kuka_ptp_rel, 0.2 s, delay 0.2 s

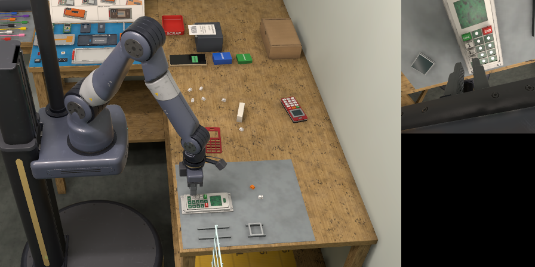R joints 32 40 105 0 35 -31, 380 -201 49, 0 0 -100, -1 -100 0, 18. Torso joints 535. Base. Camera 223 -1339 1410, 11 71 -70, 99 -11 4

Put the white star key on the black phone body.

PTP_REL {A1 -8.44, A2 -1.29, A3 1.88, A4 0.42, A5 -0.23, A6 11.17}
GRIP(25.7)
